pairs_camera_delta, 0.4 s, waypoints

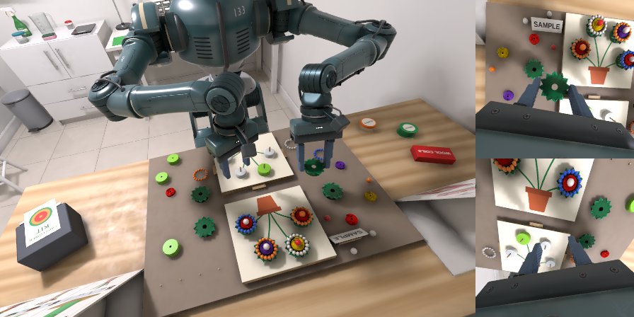R -3 21 565, 9 67 74, -78 50 -36, 52. L 194 15 573, 12 89 44, -99 12 1, 54. Base. Camera 568, -9 -67 -74

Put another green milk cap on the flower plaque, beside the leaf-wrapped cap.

R: position x=-115 y=+116 z=-30 rotation rx=-0.1 ry=+0.0 rz=+0.2 | L: position x=-97 y=-33 z=+47 rotation rx=+2.7 ry=+18.9 rz=+20.7 grip=-1 | base forward=+0 left=+0 turn_left=+0.0
